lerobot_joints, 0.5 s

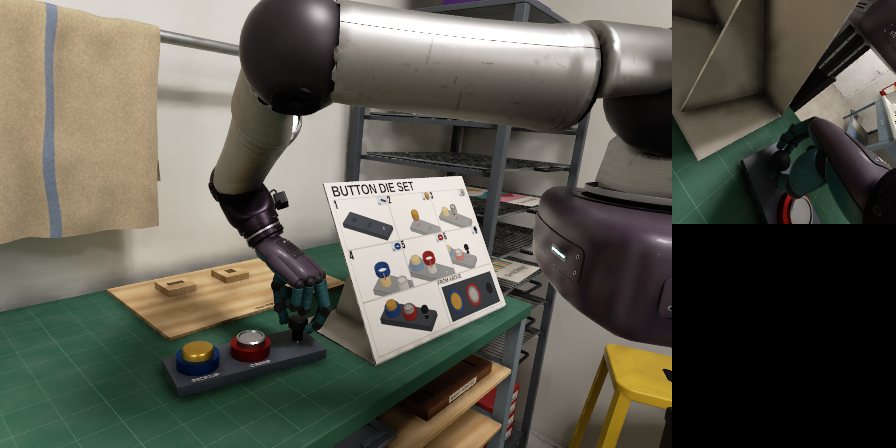R joints -19 89 -62 76 56 90 139, 457 -145 56, 1 0 -100, -99 14 -1, 32, tips 14 24 124, 24 71 125, 7 71 125, -10 40 64, -21 39 58. Torso joints 862. Base. Camera 267 502 369, 21 -95 -22, -97 -23 7
{"j1.pos": -18.6, "j2.pos": 89.1, "j3.pos": -62.2, "j4.pos": 76.4, "j5.pos": 55.9, "j6.pos": 89.9, "j7.pos": 138.9, "grip.pos": 33, "thumb_x.pos": 13.7, "thumb_y.pos": 24.1, "thumb_z.pos": 123.8, "index_x.pos": 24.3, "index_y.pos": 70.8, "index_z.pos": 125.3, "middle_x.pos": 6.6, "middle_y.pos": 71.0, "middle_z.pos": 124.8, "ring_x.pos": -9.8, "ring_y.pos": 40.0, "ring_z.pos": 64.2, "little_x.pos": -21.4, "little_y.pos": 39.0, "little_z.pos": 58.3, "t1.pos": 861.9, "forward.pos": 0.0, "left.pos": 0.0, "turn_left.pos": 0.0}

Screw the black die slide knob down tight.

{"j1.pos": -36.8, "j2.pos": 88.0, "j3.pos": -61.8, "j4.pos": 93.3, "j5.pos": 46.6, "j6.pos": 56.9, "j7.pos": 94.6, "grip.pos": 25, "thumb_x.pos": 14.7, "thumb_y.pos": 27.9, "thumb_z.pos": 123.8, "index_x.pos": 23.3, "index_y.pos": 66.1, "index_z.pos": 125.3, "middle_x.pos": 6.6, "middle_y.pos": 67.3, "middle_z.pos": 124.8, "ring_x.pos": -9.8, "ring_y.pos": 40.0, "ring_z.pos": 66.2, "little_x.pos": -21.1, "little_y.pos": 39.0, "little_z.pos": 58.4, "t1.pos": 863.4, "forward.pos": 0.0, "left.pos": 0.1, "turn_left.pos": 0.0}
